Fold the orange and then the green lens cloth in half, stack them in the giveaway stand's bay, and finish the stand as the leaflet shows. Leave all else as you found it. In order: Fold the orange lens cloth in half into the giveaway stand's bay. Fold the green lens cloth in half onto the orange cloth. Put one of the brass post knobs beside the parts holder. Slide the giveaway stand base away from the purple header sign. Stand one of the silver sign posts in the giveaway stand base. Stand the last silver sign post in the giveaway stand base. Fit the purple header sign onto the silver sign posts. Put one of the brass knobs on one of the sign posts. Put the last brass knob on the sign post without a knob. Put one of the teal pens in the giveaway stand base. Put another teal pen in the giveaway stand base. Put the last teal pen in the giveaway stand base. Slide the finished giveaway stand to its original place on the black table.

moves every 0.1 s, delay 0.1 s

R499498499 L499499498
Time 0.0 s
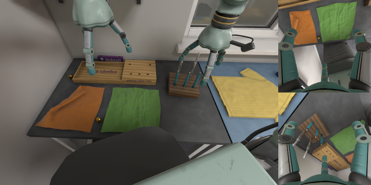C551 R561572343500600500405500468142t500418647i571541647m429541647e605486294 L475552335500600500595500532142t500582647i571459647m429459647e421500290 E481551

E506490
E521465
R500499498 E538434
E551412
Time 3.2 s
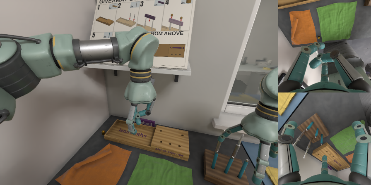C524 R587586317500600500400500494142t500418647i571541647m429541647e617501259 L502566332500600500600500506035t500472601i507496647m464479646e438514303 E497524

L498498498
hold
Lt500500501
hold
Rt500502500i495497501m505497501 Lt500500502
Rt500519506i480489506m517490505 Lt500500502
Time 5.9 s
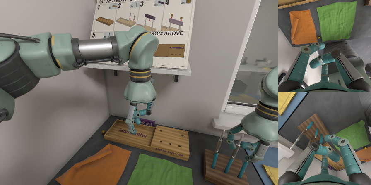C524 R587586317500600500400500494035t500528600i507504646m465521646e617500258 L502566332500600500600500506035t500472602i507496647m464479646e438514303 E497524

R499498499t500500502
R499494499t500501502e499496503 L499494499e502497501
R499486499e499488503 L499487499e502489501
R499477499e499480502 L499477499e502480501
R499471499e499475502 L499471498e502474500
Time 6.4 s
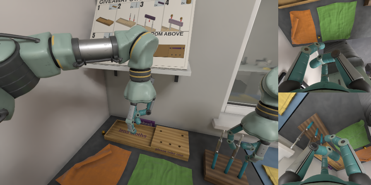C524 R587585317500600500400500494036t500528602i507504646m465521646e616499258 L502565332500600500600500506035t500472602i507496647m464479646e438513303 E497524

R499470498e499474502 L499470498e502474500
R499474499e500476504 L499475498e501477502
R499483499e500483505 L499484499e501485503
Le501493503
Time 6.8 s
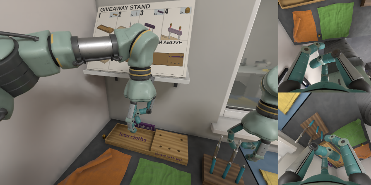C525 R585587314500600500400500496036t500529602i507504646m465521646e614502255 L501567331500600500600500504035t500472602i507496647m464479646e436516303 E497524

hold
hold
hold
L499498498
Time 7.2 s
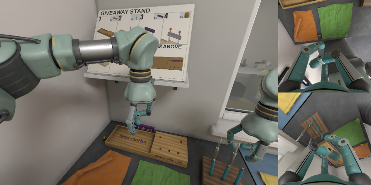C525 R582586317500600500400500495036t500529602i507504646m465521646e611500258 L497566333500600500600500505035t500472602i507496647m464479646e433514304 E497524

hold
hold
R500498499501500500500
R500498501502501500500
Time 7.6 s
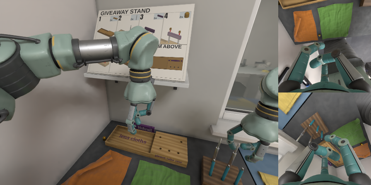C525 R582586317500600500400500495036t500529602i507504646m465521646e611500258 L497566332500600500600500505035t500472602i507496647m464479646e432514304 E497524

R501499502503502501500
R502499504505503501500
R504499506507504502500
R504499508509506503500
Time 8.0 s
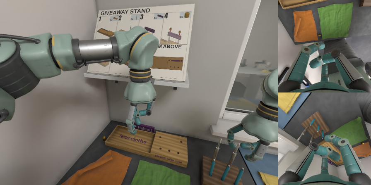C525 R582586318499600502400499496036t500529602i507504646m465521646e612501257 L497566332500600500600500505035t500472602i507496647m464479646e433514304 E497524

R505499510511507504500
R505499512512507505500
R505498515514508506500
R504498517516508507500
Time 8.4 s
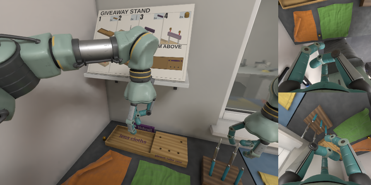C525 R584586322496599514400495503036t500529602i507504646m465521646e616503254 L497566332500600500600500505035t500472602i507496647m464479646e433514304 E497524

R503496518517509508500
R501495519519509510500
R499492521520508512500
R496490522521508514500
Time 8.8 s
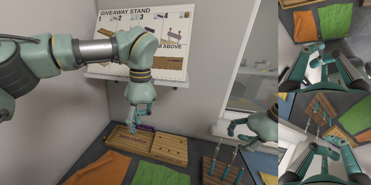C525 R585585329489594532402485511036t500529602i507504646m465521646e622509249 L497566332500600500600500505035t500472602i507496647m464479646e432514304 E497524

R493487522522507516500
R489484522523506518500
R486479521524504519500
R483475519525502520500e520542489
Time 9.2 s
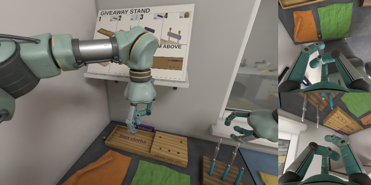C525 R584582337478580555407465513036t500529602i507504646m465521646e629520244 L497566333500600500600500505035t500472602i507496647m464479646e432514304 E497524

R483471518526500520500e518542490
R485469515526498518500e515540492
R489467513527496513500e513539493
R495467511528494507500e511536493
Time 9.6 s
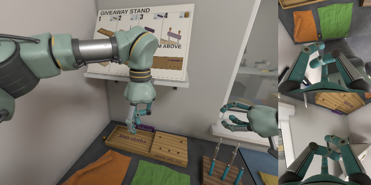C525 R578573344464555575417444501036t500529602i507504646m465521646e636533240 L497566333500600500600500505035t500472602i507496647m464479646e432514304 E497524

R500469510529493501500e508533496
R503470509530493496500e507531497
R502473506530492493500
R497475503530491490500
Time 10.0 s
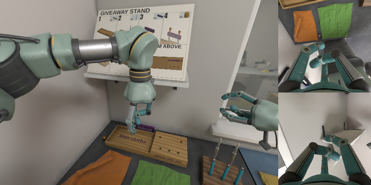C525 R578562349456527585421443477036t500529602i507504646m465521646e639543237 L497566333500600500600500505035t500472602i507496647m464479646e432514304 E497524

R491478499530489489500
R483479495529487489500
R474480490528484489500
R464481483527481490500e501523515
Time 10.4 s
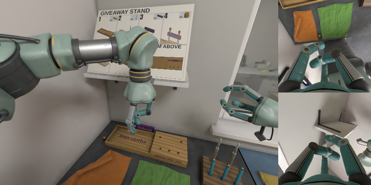C525 R576554350447504585420464452036t500529602i507504646m465521646e640553238 L497566333500600500600500505035t500472602i507496647m464479646e432514304 E497524

R456483476526477492500
R449486469524473492500
R446491462522470491500e498522524
R446499458520468489500e496516526 Le501499502
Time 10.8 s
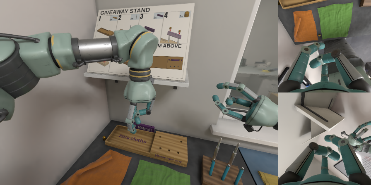C525 R562547343428487568433490427036t500529602i507504646m465521646e640559242 L497565333500600500600500505035t500472602i507496647m464479646e432514304 E497524

R448506455518468486500
R449514452517467483500
R452522451515466480500e493508532 Le502501500
R460530455513469478500e493504531
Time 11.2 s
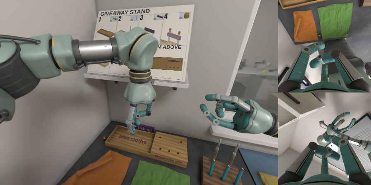C525 R545549329408487536462515409036t500529602i507504646m465521646e639565250 L497566332500600500600500505035t500472602i507496647m464479646e432514305 E497524

R468535459511471475500e492500531
R476539463510473473500e491498531
R483542468509476471500e490497530
R490544474508478470500e490493529 Le503501501
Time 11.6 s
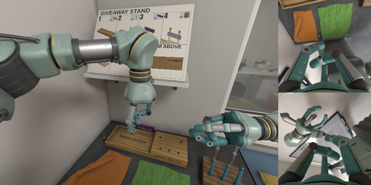C525 R533560314400509503500532405036t500529602i507504646m465521646e636565260 L497566332500600500600500505035t500472602i507496647m464479646e432514304 E497524

R497545479508481469500e489491528
R504543485507484468500e489489528
R509541491507487467500e488487525
R514537497507489467500e488484524 Le502502501
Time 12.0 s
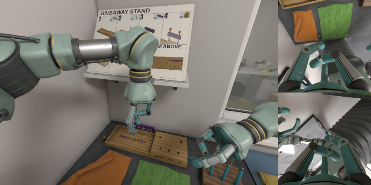C525 R531576306411542483533534412036t500529602i507504646m465521646e633563268 L497566332500600500600500505035t500472602i507496647m464479646e432514304 E497524

R518533502506492468500e488484523
R521528506506494469500e488482521
R523523509506497470500
R524518511507499471500
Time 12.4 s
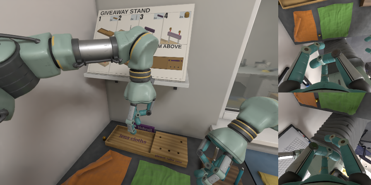C525 R538589306434572478553524419036t500529602i507504646m465521646e630558275 L497566332500600500600500505035t500472602i507496647m464479646e432514304 E497524

R525513512507501472500
R525509513507502474500
R524505514507503476500
R523502514507503478500
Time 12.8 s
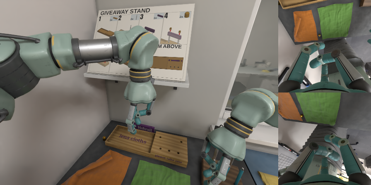C525 R547595310460590484559512420036t500529602i507504646m465521646e627552280 L497566332500600500600500505035t500472602i507496647m464479646e432514304 E497524

R521499513507504480500
R519497512506504482500
R517496511506505484500
R515495510505504486500
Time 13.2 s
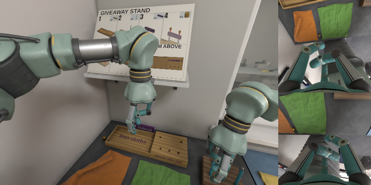C525 R555596315481598492558505418036t500529602i507504646m465521646e624547282 L497566332500600500600500505035t500472602i507496647m464479646e433514304 E497524

R513495508505504488500
R510495506504504490500
R508495505504503492500
R505496503
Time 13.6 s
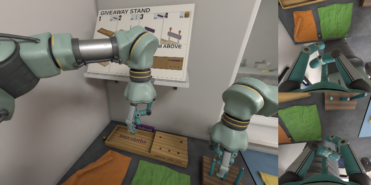C525 R560595318495600498554501416036t500529602i507504646m465521646e623543284 L497566332500600500600500505035t500472602i507496647m464479646e433514304 E497524

R503496502502501497500
hold
hold
hold
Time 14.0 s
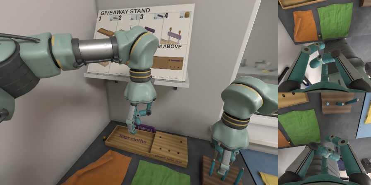C525 R562594320500600501553501415036t500529602i507504646m465521646e622542284 L497566332500600500600500505035t500472602i507496647m464479646e433514304 E497524

hold
E500509
E503532
E506561
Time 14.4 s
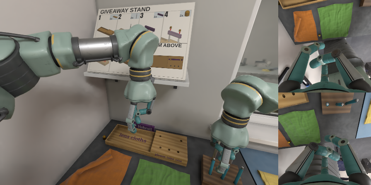C525 R562594320500600501553501415036t500529602i507504646m465521646e622542284 L497566332500600500600500505035t500472602i507496647m464479646e433514304 E497525

E508582
E508582
E506559
hold
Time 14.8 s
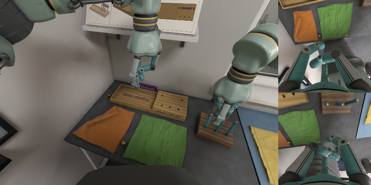C541 R568587323500600501549501413036t500529602i507504646m465521646e626535284 L503559337500600500600500501035t500472602i507496647m464479646e438507311 E499543

hold
hold
hold
hold
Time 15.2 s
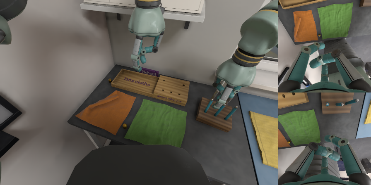C548 R569585323500600501549501413036t500529602i507504646m465521646e627533284 L504557338500600500600500500035t500472602i507496647m464479646e439505313 E499547

hold
hold
B497493507
B492480521
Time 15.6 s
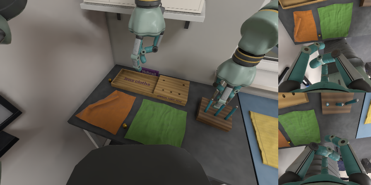C548 R569585323500600501549501413036t500529602i507504646m465521646e627533284 L504557338500600500600500500035t500472602i507496647m464479646e439505313 E499547

B487467536
B485459543
B485459542
B488468533
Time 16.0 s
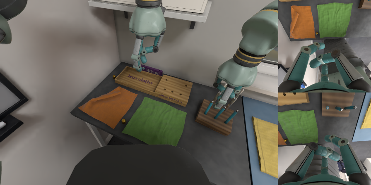C547 R572582321500600501551501414036t500529602i507504646m465521646e630531282 L506554334500600500600500503035t500472602i507496647m464479646e441503310 E499547

B493483518
hold
hold
R496498499500500499500
